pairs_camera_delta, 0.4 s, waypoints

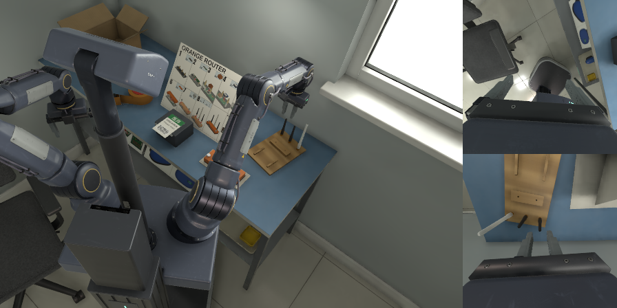R 234 -169 1392, -8 62 78, -82 -49 30, 28. L -532 -82 1159, -9 61 79, 95 -19 25, 110. Base. Camera 1119, 8 -61 -79

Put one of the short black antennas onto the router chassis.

R: position x=-4 y=+26 z=+33 rotation rx=+0.1 ry=+0.2 rz=+0.1 grip=+1 | L: position x=+0 y=+0 z=+0 | base forward=+0 left=+0 turn_left=+0.0
